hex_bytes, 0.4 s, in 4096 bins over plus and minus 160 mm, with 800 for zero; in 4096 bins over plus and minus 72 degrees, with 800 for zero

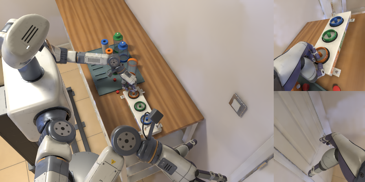R 184 602 218, 81 48 33, 43 -12 -90, 96, tips 15 -12 123, 21 106 124, 4 106 125, -13 107 122, -28 104 102. L -39 1221 890, -1 98 -21, -93 7 37, 6, tips 17 -32 106, 18 -62 108, 6 -43 73, -10 -42 63, -22 -39 58. Base. Camera 1269, 1 81 59, 100 -1 0

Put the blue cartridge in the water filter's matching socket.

8008008008008008000008008008008008008008008008008008008008008008008137FA79C800800800F2480080080080080080080080080080180E815800800800800800800
